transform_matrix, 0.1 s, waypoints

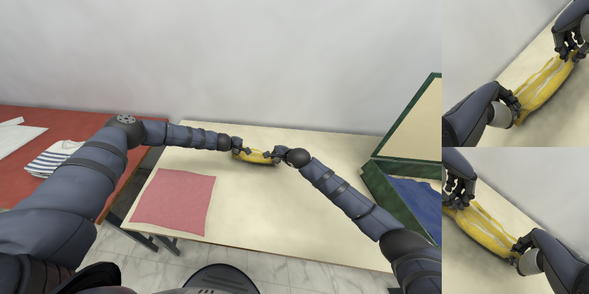R 632 -164 51, 14 4 -99, 99 5 14, 0, tips 17 43 122, 22 57 126, 4 55 124, -12 51 122, -27 53 109. L 654 20 51, 13 -8 -99, -94 31 -14, 0, tips 16 -44 122, 21 -58 126, 4 -56 125, -12 -53 122, -28 -54 109. Base. Head 10 45. Camera 130 14 614, 70 12 -71, 17 -99 0
right matrix: -0.051 0.989 0.141 0.632 0.998 0.046 0.043 -0.164 0.036 0.143 -0.989 0.051; gripper: 0.000; thumb: 0.017 0.043 0.122; index: 0.022 0.057 0.126; middle: 0.004 0.055 0.124; ring: -0.012 0.051 0.122; little: -0.027 0.053 0.109
left matrix: -0.319 -0.939 0.126 0.654 -0.947 0.311 -0.079 0.020 0.035 -0.144 -0.989 0.051; gripper: 0.000; thumb: 0.016 -0.044 0.122; index: 0.021 -0.058 0.126; middle: 0.004 -0.056 0.125; ring: -0.012 -0.053 0.122; little: -0.028 -0.054 0.109
base: 0.000 0.000 0.000
head: 0.173 0.786

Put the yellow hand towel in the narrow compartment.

right matrix: -0.052 0.989 0.140 0.633 0.998 0.046 0.042 -0.164 0.035 0.142 -0.989 0.051; thumb: 0.018 0.058 0.116; index: 0.020 0.045 0.121; middle: 0.004 0.051 0.123
left matrix: -0.318 -0.940 0.122 0.654 -0.947 0.311 -0.077 0.020 0.034 -0.140 -0.990 0.052; thumb: 0.017 -0.058 0.116; index: 0.020 -0.047 0.121; middle: 0.005 -0.053 0.122
head: 0.177 0.795
